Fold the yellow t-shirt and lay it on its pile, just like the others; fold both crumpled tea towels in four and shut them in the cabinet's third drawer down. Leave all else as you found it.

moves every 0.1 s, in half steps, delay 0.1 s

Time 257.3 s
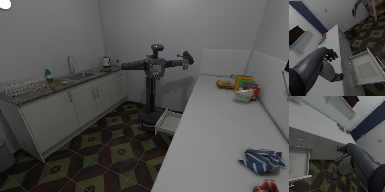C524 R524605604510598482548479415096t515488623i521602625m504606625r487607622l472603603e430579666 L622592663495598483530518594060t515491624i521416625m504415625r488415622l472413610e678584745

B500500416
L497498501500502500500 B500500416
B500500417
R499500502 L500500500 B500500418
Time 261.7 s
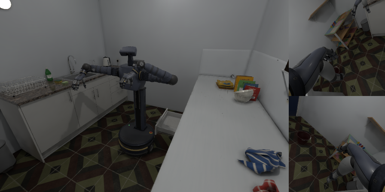C524 R348605532494598480472479406096t515488623i521602625m504606625r487607622l472603603e326579636 L459592502484598492588517544060t515491624i521416625m504415625r488415622l472413610e558584519

B541500500
B535500500
B529500500
B522500501
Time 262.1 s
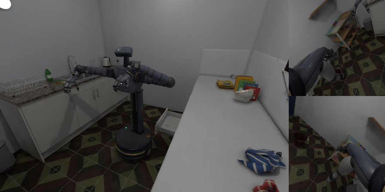C524 R339605517494598480472480406096t515488623i521602625m504606625r487607622l472603603e318579622 L450592487484598492588517544060t515491624i521416625m504415625r488415622l472413610e551584505

B516500501
B509500500
B504500501
B503500504
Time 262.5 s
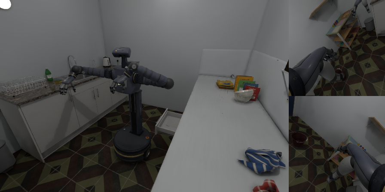C524 R337605511494598480472479406096t515488623i521602625m504606625r487607622l472603603e316579617 L448592482484598492588517544060t515491624i521416625m504415625r488415622l472413610e548584501

B507500511
B512500519
B516500526
R501502494 B521501532
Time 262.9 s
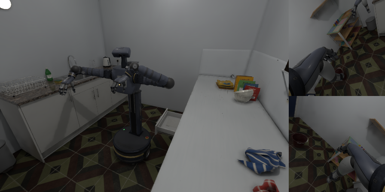C524 R339604504495598480476479405096t515488623i521602625m504606625r487607622l472603603e313579607 L451592479485598491586518547060t515491624i521416625m504415625r488415622l472413610e552584502

L503500499 B525501538
R503500499 B529501543
B533502548
B536502555
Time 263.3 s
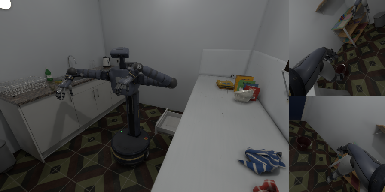C524 R347604481498598479487479403096t515488623i521602625m504606625r487607622l472603603e309579577 L462592469486598490580518557060t515491624i521416625m504415625r488415622l472413610e559585505

R502502496 B539502559
B543503563
B546503569
R502500496 B548503572
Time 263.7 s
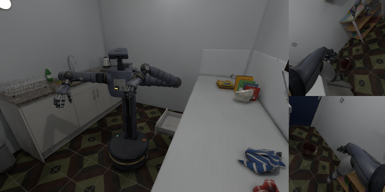C524 R366604447502598479506479402096t515488623i521602625m504606625r487607622l472603603e311579532 L480592457488598487568517571060t515491624i521416625m504415625r488415622l472413610e570585510

L503502499 B550504574
R503500499500498500500 B552504578
B554504580
B555504581
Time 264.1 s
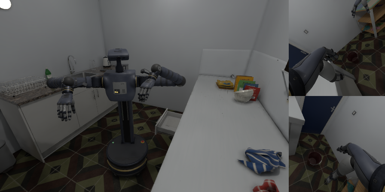C524 R392605414506598480526479406096t515488623i521602625m504606625r487607622l472603603e319579493 L502592447491598485552517583060t515491624i521416625m504415625r488415622l472413610e578585516

B556505584
B556505585
L504500502 B556505584
B556505582
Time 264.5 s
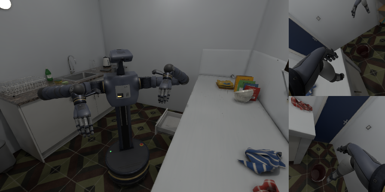C524 R440605378511598483552479417096t515488623i521602625m504606625r487607622l472603603e352579428 L536592441495598483527517595060t515491624i521416625m504415625r488415622l472413610e590585531

R501498503 B556505582
B555505580
B553505578
B551504576
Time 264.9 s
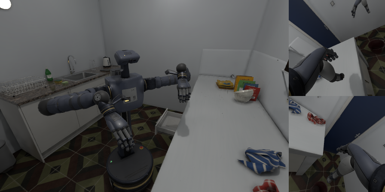C524 R489605359515598486571479432096t515488623i521602625m504606625r487607622l472603603e391579385 L566592444500598483502517598060t515491624i521416625m504415625r488415622l472413610e596585545

B549504573
B547504570
B545504567
B542503561
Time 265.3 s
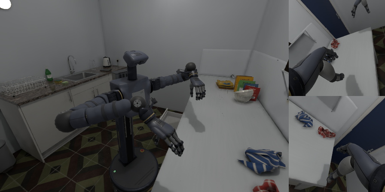C524 R530605354518598489583479448096t515488623i521602625m504606625r487607622l472603603e422579363 L589592453503598483482517597060t515491624i521416625m504415625r488415622l472413610e598585555

R497498501 B539503555
L497498501 B535503550
B531502545
B527502537
